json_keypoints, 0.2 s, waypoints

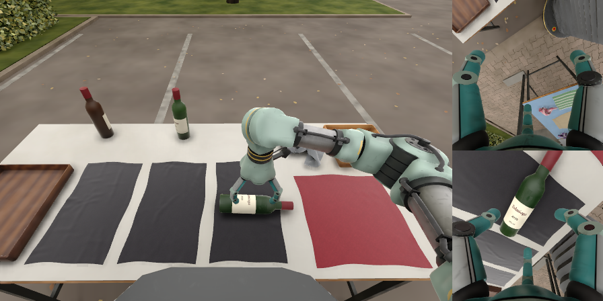R 456 -77 954, 1 0 -100, -100 1 -1, 100, tips 0 -58 146, 50 29 147, -50 29 147. L 62 502 1285, -2 2 -100, 1 -100 -2, 142, tips 0 82 147, 71 -41 147, -71 -41 147. Base. Head 0 45. Camera 107 2 1470, 71 0 -71, 0 -100 0
{"right": {"points": [455.6, -77.4, 1074.5, 516.3, -77.6, 954.8, 396.3, -76.9, 954.1], "thumb": [0.0, -58.2, 146.5], "index": [50.1, 28.9, 146.7], "middle": [-50.1, 29.2, 146.7]}, "left": {"points": [64.7, 500.3, 1404.8, 62.8, 421.3, 1283.4, 60.8, 583.4, 1286.3], "thumb": [0.0, 82.0, 146.6], "index": [71.1, -41.1, 146.5], "middle": [-71.1, -41.0, 146.5]}, "base": [0.0, 0.0, 0.000], "head": [0.002, 0.784]}

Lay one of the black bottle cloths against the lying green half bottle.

{"right": {"points": [455.5, -77.5, 1074.8, 516.6, -77.7, 955.2, 395.9, -77.0, 954.5], "thumb": [0.0, -58.5, 146.5], "index": [50.9, 29.1, 146.6], "middle": [-50.2, 29.1, 146.7]}, "left": {"points": [70.1, 493.0, 1411.2, 65.8, 418.1, 1287.3, 59.8, 579.9, 1295.8]}, "base": [0.1, 0.2, 0.000], "head": [0.003, 0.784]}
